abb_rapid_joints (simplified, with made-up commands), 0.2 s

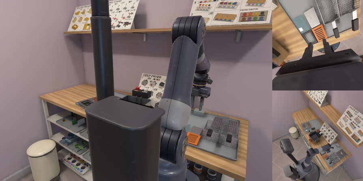R joints -3 25 88 0 67 9, 486 20 200, 0 0 -100, -12 -99 0, 36. Torso joints 505. Base. Camera -371 -178 563, 78 55 -31, 58 -82 0
MoveAbsJ [-2.6,25.2,87.7,0.2,67.2,9.3], v10, fine, tool0;
g_MoveTo 35.9;
Set_torso [504.7];
Set_base [0.0,0.0,0.0];

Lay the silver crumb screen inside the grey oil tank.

MoveAbsJ [-2.6,24.6,90.6,-1.0,64.0,16.6], v80, fine, tool0;
g_MoveTo 20.9;
Set_base [0.1,0.0,0.0];
